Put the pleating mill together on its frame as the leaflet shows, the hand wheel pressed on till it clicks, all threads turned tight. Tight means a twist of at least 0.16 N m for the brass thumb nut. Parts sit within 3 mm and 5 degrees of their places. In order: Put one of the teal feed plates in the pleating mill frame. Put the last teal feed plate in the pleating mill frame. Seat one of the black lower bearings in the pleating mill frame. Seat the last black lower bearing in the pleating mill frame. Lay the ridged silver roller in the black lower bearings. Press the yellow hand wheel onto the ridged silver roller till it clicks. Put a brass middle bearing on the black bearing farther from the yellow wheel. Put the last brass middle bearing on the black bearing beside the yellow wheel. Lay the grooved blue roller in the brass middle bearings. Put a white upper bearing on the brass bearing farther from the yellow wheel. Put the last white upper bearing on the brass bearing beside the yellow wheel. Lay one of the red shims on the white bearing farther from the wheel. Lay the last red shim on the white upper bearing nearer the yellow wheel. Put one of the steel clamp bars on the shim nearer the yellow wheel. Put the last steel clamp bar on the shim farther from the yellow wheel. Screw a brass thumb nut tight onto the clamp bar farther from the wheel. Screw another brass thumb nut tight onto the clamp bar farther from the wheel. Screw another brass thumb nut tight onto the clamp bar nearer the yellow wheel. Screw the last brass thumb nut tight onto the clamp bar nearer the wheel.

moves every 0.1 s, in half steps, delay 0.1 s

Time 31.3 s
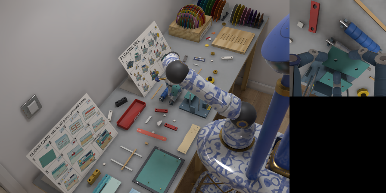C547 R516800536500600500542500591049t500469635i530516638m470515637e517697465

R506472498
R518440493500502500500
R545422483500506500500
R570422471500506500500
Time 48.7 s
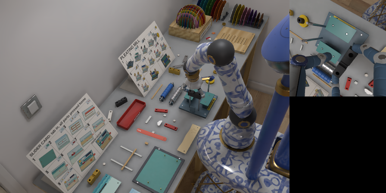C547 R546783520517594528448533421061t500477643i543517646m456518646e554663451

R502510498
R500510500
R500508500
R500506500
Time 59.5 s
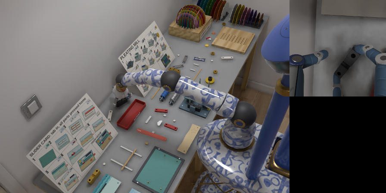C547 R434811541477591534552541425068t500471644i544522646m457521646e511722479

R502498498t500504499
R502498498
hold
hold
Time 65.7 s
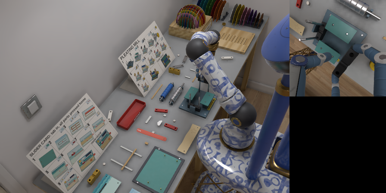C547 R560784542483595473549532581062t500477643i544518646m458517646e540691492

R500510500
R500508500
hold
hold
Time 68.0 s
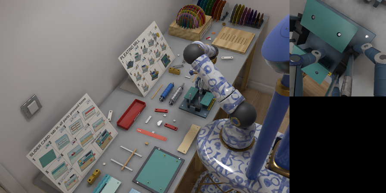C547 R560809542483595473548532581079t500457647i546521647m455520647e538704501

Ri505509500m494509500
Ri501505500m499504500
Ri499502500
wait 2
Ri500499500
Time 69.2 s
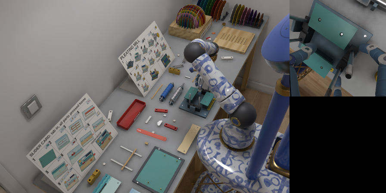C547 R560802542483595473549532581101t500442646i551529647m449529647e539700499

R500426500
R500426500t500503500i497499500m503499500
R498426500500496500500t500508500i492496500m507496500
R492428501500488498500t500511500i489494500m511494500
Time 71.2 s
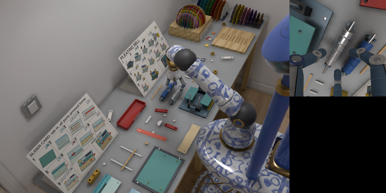C547 R520803547505600496415506553056t500464647i531517647m469518647e527695482

hold
hold
R498516500e492512499
R496532498e488520505
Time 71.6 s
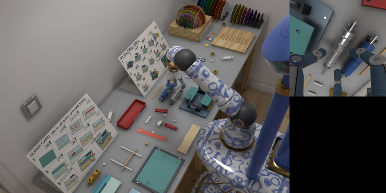C547 R520804547505600497415506552056t500464647i531518647m469518647e526696482

R496540498500500502500e491522509
R500540500
R500534500
R500522500
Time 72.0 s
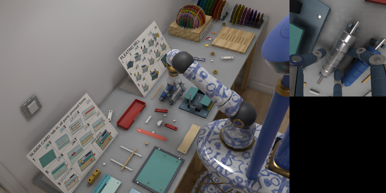C547 R519813547504600497415505552056t500464647i531518647m469518647e524701484

hold
hold
R500500498
hold
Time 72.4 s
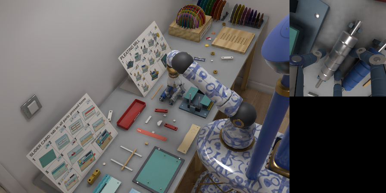C547 R519815547504600497415505552056t500464647i531518647m469518647e524702485

Rt500504500i497499500m503499500
Rt500509500i492496500m508496500
Rt500513500i489494500m511494500
Rt500502499i498499499m502499499
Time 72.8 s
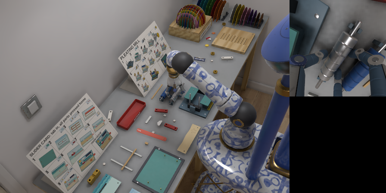C547 R519815547504600497415505552046t500470647i527516647m473516647e524702485

Rt500503497i496497497m504497497
Rt500508496i491494495m509493495
Rt500512496i488492495m512492495
Rt500511496
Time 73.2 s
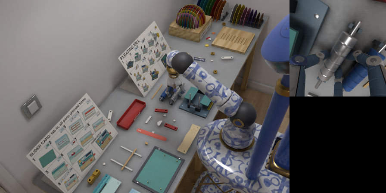C547 R519815547504600497415505552037t500471646i520514645m479514645e524702485

Rt500514495i492492496m508492496
Rt500513496i493492497m507492497
Rm506492497
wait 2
R500486500
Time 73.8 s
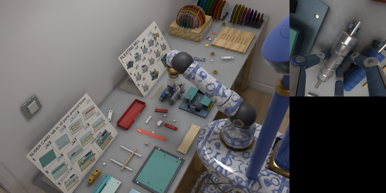C547 R519815547504600497415505552031t500471646i515514644m485514644e524702485

R500472500
R502448500
R504424498
R519404491
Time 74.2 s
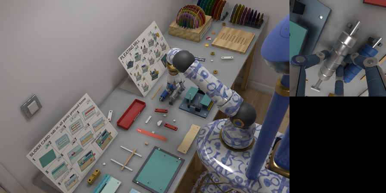C547 R519807547504600497415505552030t500471647i514513644m485513644e525699483

R535396484e529436460
R554400476
R570410469
R589430464
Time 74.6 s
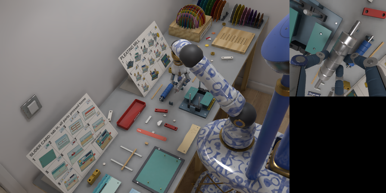C547 R528786543503600498415504553030t500471647i514513644m485513644e532685475

R595456458
R589494460
R574532467
R549562481e493512520
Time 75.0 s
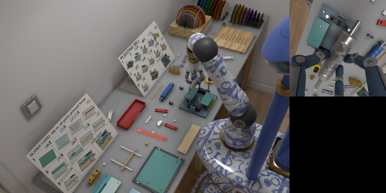C547 R547781534503600498415504553030t500471647i514513644m485513644e544673468

R523576491
R508572497500500498500
R504556498
R502530498
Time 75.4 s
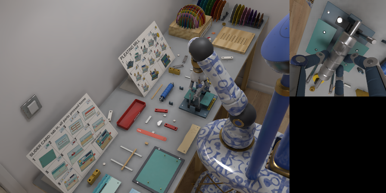C547 R552796533504600497415505553030t500471647i514513644m485513644e542677475

hold
hold
hold
R500498500
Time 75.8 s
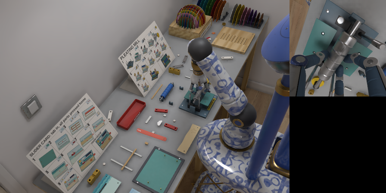C547 R552799533504600498415505553030t500471647i514513644m485513644e541679477

R500502500
R498506502498500500500
R498508502
R500508502
hold
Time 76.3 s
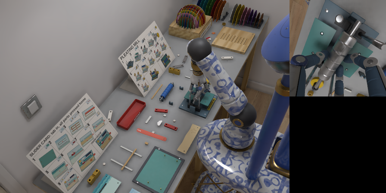C547 R551800533504600497415505553030t500471647i514513644m485513644e540680478

R500500500
hold
hold
R500500500t500512496i497495498m503494498
Rt500506498i503498500m497498500
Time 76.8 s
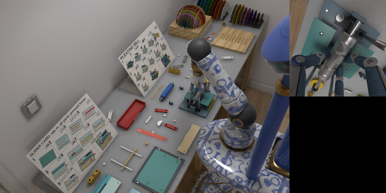C547 R552801533504600497415505553030t500471647i514513644m485513644e540680479

Rt500500499i510502502m490502502
Rt500498500i512503503m488503503
Rt500498500i512502503m489502503
Ri506501501m495501501
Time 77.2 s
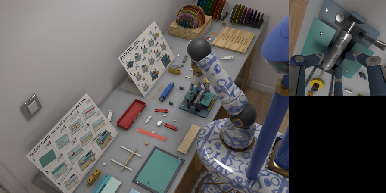C547 R552801533504600497415505553042t500470646i524516646m476515646e540680479

Ri502500500
hold
hold
R500474500
R500448500t500497500i503501500m497501500
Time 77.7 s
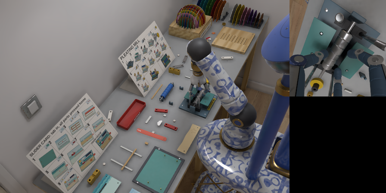C547 R552801533504600497415505553047t500469647i527516647m473516646e540680479

R500434500500498502500t500491500i507504500m493504500
R502430504498496502500t500486500i512507500m488507500
R513422519498484500500e524474478
R526422538500472500500e529480492
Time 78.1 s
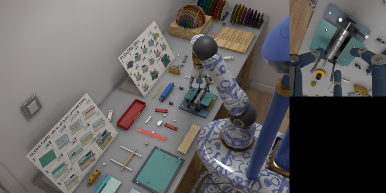C547 R552786534503600497414504550067t500458647i536521647m464521647e545674472

R544446567500458502500e528498528
R560478590500450502500
R565512601502444502500
R566534599502440504500
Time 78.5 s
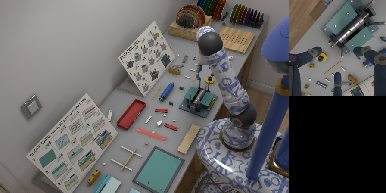C547 R562777549503600498402503520076t500454647i540523647m460523646e550673477

R564552594502440504500
R560568588502440504500
R551586576504444504500e535568583
R542594563504450504500
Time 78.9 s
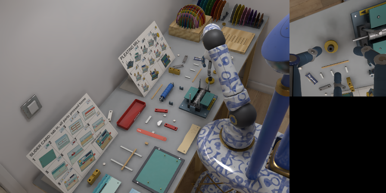C547 R575789568501600498403501476076t500454647i540523647m460523646e559685497

R525588540502462502500
R513574521502474502500
R504542506
R502516502504496500500
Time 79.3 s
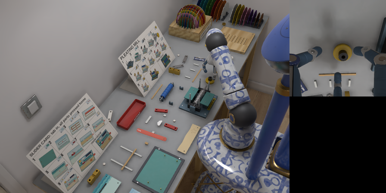C547 R580806576500600498412499452076t500454647i540523647m460523646e564698510

R500502500
hold
hold
hold
R504514500
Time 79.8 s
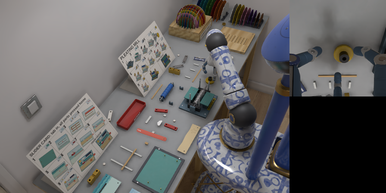C547 R580807576500600500412500452076t500454647i540523647m460523646e565698510

R506528500500502500500
R504536500
R502536498
R500528498
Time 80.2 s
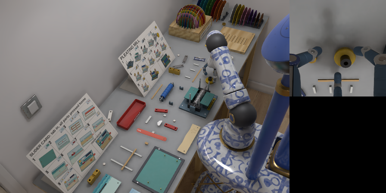C547 R581812576500600500412500453076t500454647i540523647m460523646e565701512

R500520500
hold
R500502500
hold
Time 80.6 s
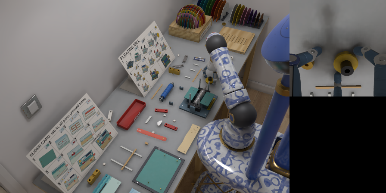C547 R581816576500600500412500453076t500454647i540523647m460523646e566704514

hold
Rt500506500i495497500m505497500
R498498498t500511500i490494500m510494500
R496500498t500512500i490494500m510494500
R496500498t500511500i490494500m510494500
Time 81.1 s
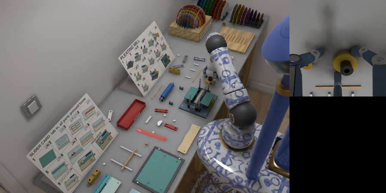C547 R581816576500600500412500453062t500462647i534519647m465519647e565704514

Rt500500499i496499499m504499499
R498500500t500501498i491497497m509497497
R498500500t500504497i486494495m514494495
R498500498t500506498
